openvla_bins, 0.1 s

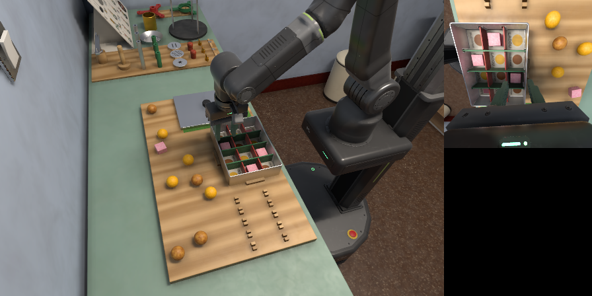R 11 -43 856, -3 64 77, -93 27 -25, 41. Base. Camera 749, 3 -64 -77

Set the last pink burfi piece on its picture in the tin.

108 127 129 128 125 126 94 128 128 128
